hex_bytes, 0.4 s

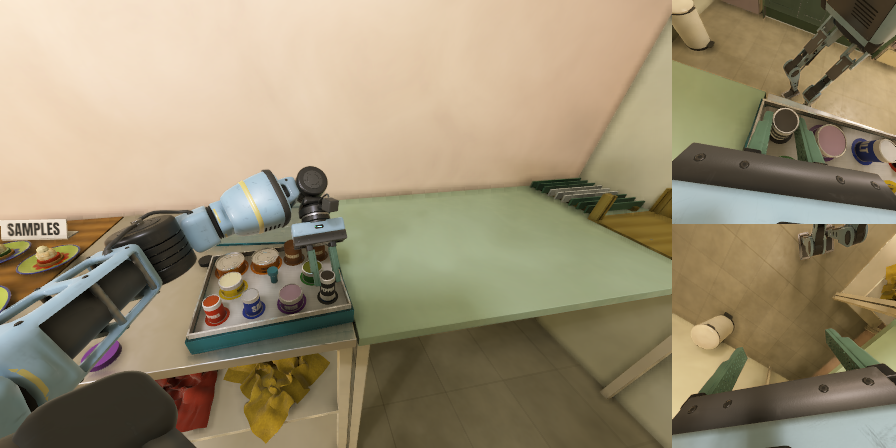R 422 113 -93, 0 100 0, -87 0 49, 110. L -19 361 360, 20 69 -69, -96 0 -28, 31. Base. Head 30 32. Camera 449, 0 53 85, 100 0 0

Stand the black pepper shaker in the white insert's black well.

8008008008008008000007817FE87F800800800C1D800800800800800
